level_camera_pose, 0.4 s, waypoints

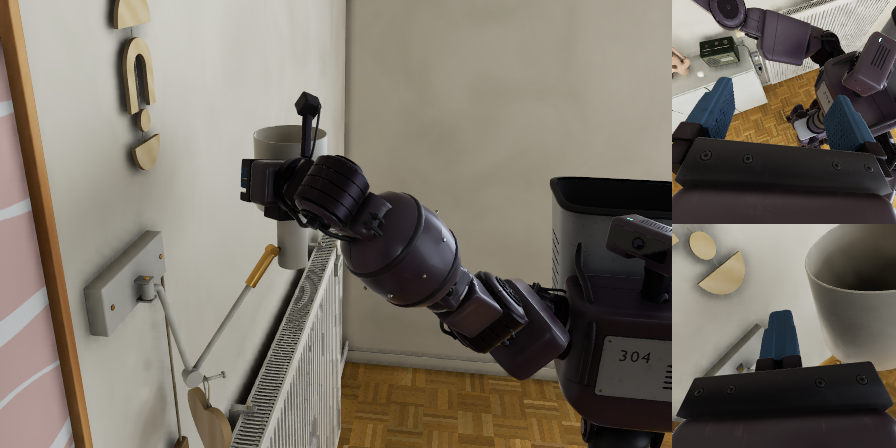R -113 278 852, -63 13 76, 77 19 61, 0. L 620 295 821, -76 50 42, 56 18 81, 94. Camera 2018, 0 38 92, 100 -1 0
R472570463437513576577519561000 L655574455424550542556518581094

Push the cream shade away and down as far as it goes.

R472569463437513576577519561000
